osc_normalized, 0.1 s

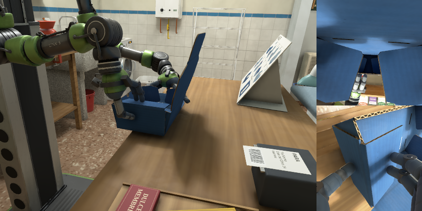R 487 -169 940, 26 53 -81, 3 83 55, 51, tips 0 -31 145, 12 40 146, -12 35 146. L 519 35 895, -6 -87 -49, 100 -8 2, 126, tips 0 103 127, 12 -91 136, -12 -102 129. Base. Camera 715 -779 1206, -23 90 -37, 97 25 3

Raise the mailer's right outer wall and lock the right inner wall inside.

[0.001, 0.002, 0.000, 0.000, 0.000, 0.000, 0.43, 0.000, 0.000, 0.000, 0.000, 0.000, 0.000, 0.000, 0.000, 0.000, 0.000, 0.000, 0.000, 0.000, 0.000, 0.000, -1.00, 0.000, 0.000, 0.000, 0.000, 0.000, 0.000, 0.000, 0.000, 0.000, 0.000, 0.000, 0.000]
